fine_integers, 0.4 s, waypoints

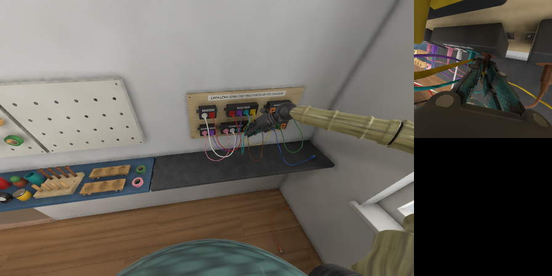R 744 -339 929, 36 55 -76, 2 -81 -58, 12. Base. Camera 134 -13 1433, 76 -10 -65, -13 -99 0
74404,-33871,92923,-24816,1255,-4662,1206,0,0,0

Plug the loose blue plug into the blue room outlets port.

74545,-33895,92843,-24916,1231,-4667,675,-3,0,-2
